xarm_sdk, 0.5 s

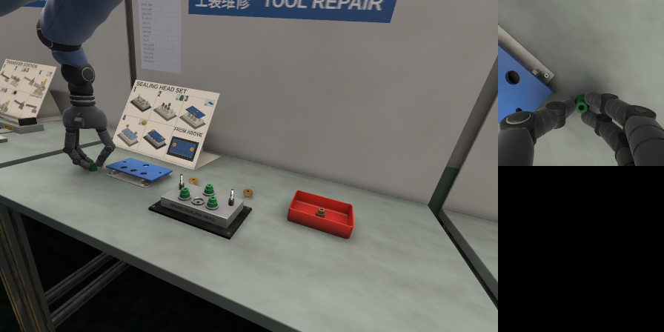R 591 -220 32, 1 0 -100, -50 87 0, 10, tips 0 -19 177, 15 14 178, -15 11 179. Base. Camera 10 -823 351, 92 15 -37, 21 -97 11
arm.set_servo_cartesian([591.4, -219.5, 32.3, -179.8, 0.3, -150.0])
arm.set_gripper_position(53)
arm.move_thumb(0.0, -19.3, 176.9)
arm.move_index(15.2, 14.3, 178.0)
arm.move_middle(-15.2, 11.2, 179.1)
base.move(0.0, 0.0, 0.0)

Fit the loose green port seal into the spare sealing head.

arm.set_servo_cartesian([591.4, -219.7, 31.8, -179.8, 0.2, -150.0])
arm.set_gripper_position(0)
arm.move_thumb(0.0, -11.4, 174.7)
arm.move_index(15.2, 8.1, 176.8)
arm.move_middle(-15.2, 7.2, 176.6)
